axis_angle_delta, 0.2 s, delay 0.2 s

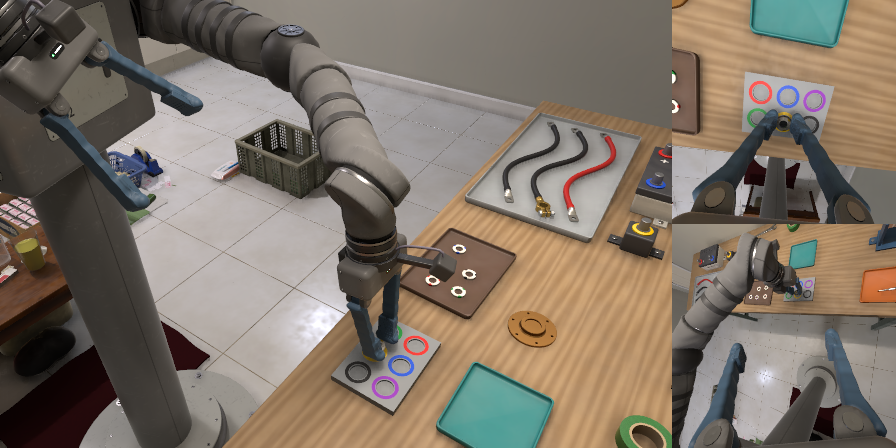R 390 -178 333, 50 35 -79, 5 -93 -38, 124. L 634 -111 36, 11 -4 -99, -26 -97 0, 20. Camera 754 -587 613, -29 74 -60, 94 35 -1

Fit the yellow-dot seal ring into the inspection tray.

right position: 0.0 0.0 0.0; rotation: 0.87 -0.16 0.47 0.1
left position: -0.1 0.0 -0.5; rotation: 0.58 0.81 0.08 0.2; gripper: 1.8
